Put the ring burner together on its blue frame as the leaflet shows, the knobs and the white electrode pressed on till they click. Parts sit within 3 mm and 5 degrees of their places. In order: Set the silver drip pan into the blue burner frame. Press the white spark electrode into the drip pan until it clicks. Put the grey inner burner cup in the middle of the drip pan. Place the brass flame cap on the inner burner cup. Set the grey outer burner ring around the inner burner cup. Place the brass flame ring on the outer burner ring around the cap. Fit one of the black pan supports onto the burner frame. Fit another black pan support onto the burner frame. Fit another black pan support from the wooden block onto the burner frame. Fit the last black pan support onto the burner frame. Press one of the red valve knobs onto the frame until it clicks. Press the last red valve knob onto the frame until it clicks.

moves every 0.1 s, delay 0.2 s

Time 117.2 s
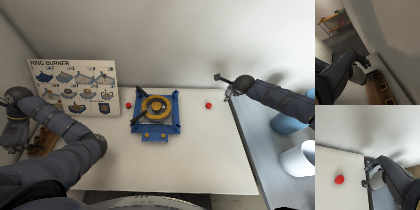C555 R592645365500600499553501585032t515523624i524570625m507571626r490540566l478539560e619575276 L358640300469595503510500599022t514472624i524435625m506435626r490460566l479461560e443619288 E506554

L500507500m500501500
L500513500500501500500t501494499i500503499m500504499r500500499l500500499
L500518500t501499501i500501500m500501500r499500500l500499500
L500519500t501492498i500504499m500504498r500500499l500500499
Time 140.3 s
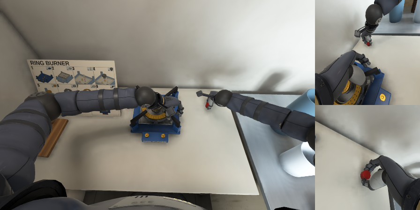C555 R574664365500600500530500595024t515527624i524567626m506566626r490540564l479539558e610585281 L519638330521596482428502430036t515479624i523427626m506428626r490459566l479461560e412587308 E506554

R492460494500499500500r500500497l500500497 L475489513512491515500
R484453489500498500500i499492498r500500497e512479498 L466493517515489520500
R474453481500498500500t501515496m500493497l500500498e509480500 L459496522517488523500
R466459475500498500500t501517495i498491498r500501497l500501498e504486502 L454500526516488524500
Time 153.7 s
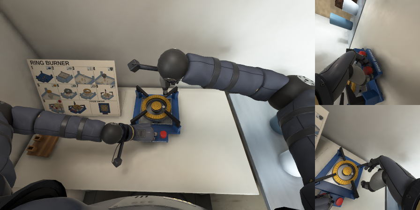C555 R507602341500600500513500599037t515521624i524573625m506573625r490540566l478539560e583568305 L487656315501589545400500504022t515474624i524438624m506436626r489457555l478458550e388581296 E506554

L500500504t499501499i500498500m500497500
L500501504t499502499i500497500m500496500
L500502502t499503499i500496500m500496500
L500500501t499506500i499491500m500494500r500502504l501502502
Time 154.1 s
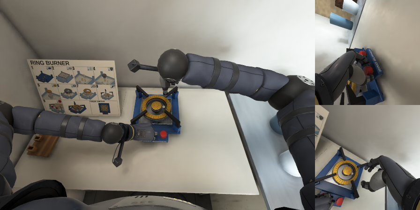C555 R507602341500600500513500599037t515521624i524573625m506573625r490540566l478539560e583568305 L487656316501589546400500504027t515476624i525435625m506434626r489457555l478458550e388581296 E506554

L499491500t500505500i499489500r500501503l501502505
L501482499t500502501i499492501r500502507l501502507
L507479493t501499500i500499500r500501504e502490507
L514480485r501503504l500500503
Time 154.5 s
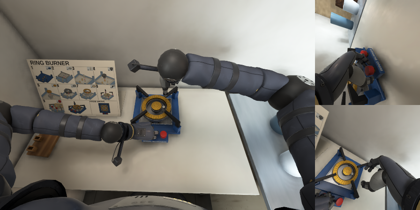C555 R507602341500600500513500599037t515521624i524573625m506573625r490540566l478539560e583568305 L486654316501589546400499503040t514481624i524426625m506427626r490458558l478460553e388580295 E506554

L526483472i500503500r500501503l500500502
L536485462t500499500m501500499r500501503l500500502
L540487458
L537490460e546529514
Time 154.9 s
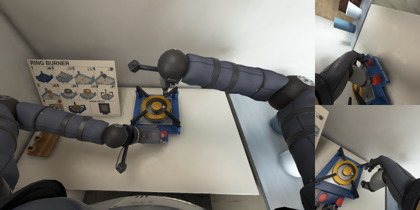C555 R507602341500600500513500599037t515521624i524573625m506573625r490540566l478539560e584569305 L495646307501589546400499504038t515480624i524427625m506427626r490461564l478460558e392580299 E506554

L528493470r500499501l501501501
L518496480
L509499490
L502500497
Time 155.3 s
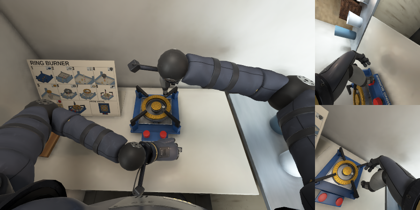C555 R507602341500600500513500599037t515521624i524573625m506573625r490540566l478539560e583569305 L509641292501589546400499503037t515479624i524427625m507427625r490460565l479461560e410592305 E506554

hold
hold
hold
hold
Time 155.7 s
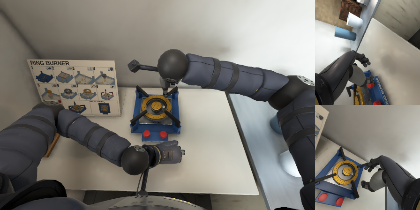C555 R507602341500600500513500599037t515521624i524573625m506573625r490540566l478539560e583569305 L511641290501589546400500503037t515479624i524427625m507427625r490460566l479461560e414594305 E506554

hold
hold
hold
hold
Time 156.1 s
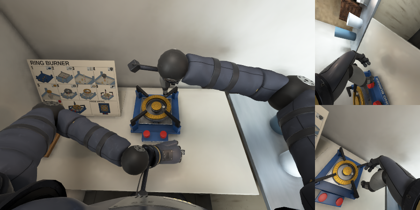C555 R507602341500600500513500599037t515521624i524573625m506573625r490540566l478539560e583569305 L510641290501589546400500503037t515479624i524427625m507427625r490460566l479461560e413594305 E506554

hold
hold
hold
hold
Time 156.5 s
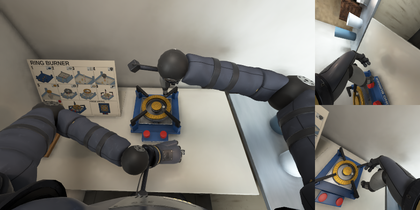C555 R507602341500600500513500599037t515521624i524573625m506573625r490540566l478539560e583569305 L510641290501589546400500503037t515479624i524427625m507427625r490460566l479461560e413594305 E506554

done
